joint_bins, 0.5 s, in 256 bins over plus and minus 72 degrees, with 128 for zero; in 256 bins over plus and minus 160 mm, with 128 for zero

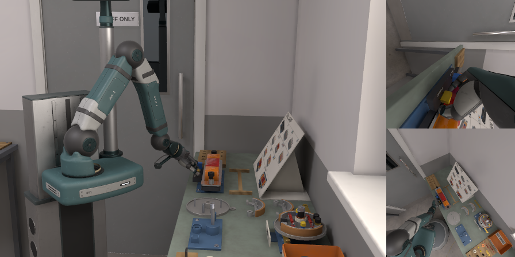R joints -92 29 136 -40 -62, 64 504 38, 51 52 -69, -73 68 -3, 26, tips 15 19 124, 15 74 125, 7 44 71. Torso joints 644. Base. Camera 1369 -601 627, -75 62 -23, 64 77 1

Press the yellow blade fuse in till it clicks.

128 120 129 135 128 64 128 129 129 128 128 128 128 128 128 128 128 128 128
